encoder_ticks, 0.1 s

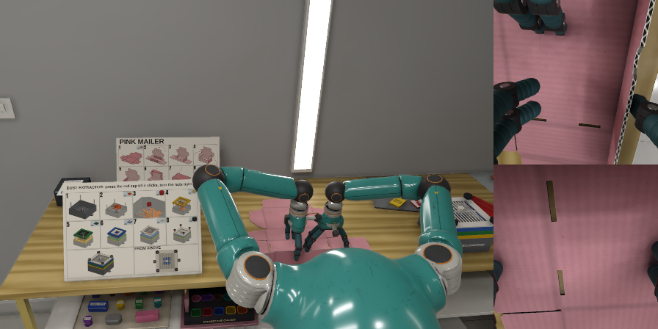R joints 120 58 -88 108 94 -77 -14, 489 -99 16, 2 1 -100, 1 100 1, 126, tips 0 -76 145, 12 75 146, -12 74 146. L joints 133 51 -93 114 97 -75 90, 453 36 63, 11 0 -99, -99 1 -11, 77, tips 0 55 146, 12 -40 147, -12 -40 147. Torso joints 344. Base. Camera -580 338 944, 87 -11 -48, -11 -99 3
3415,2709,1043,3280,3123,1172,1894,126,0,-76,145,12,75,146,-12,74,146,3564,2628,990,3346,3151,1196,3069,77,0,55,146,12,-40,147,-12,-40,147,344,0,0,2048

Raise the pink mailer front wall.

3404,2709,1037,3282,3117,1182,1892,118,0,-64,150,12,67,149,-12,71,148,3591,2628,971,3445,3082,1210,3186,67,0,56,146,12,-28,147,-12,-28,147,344,0,0,2048
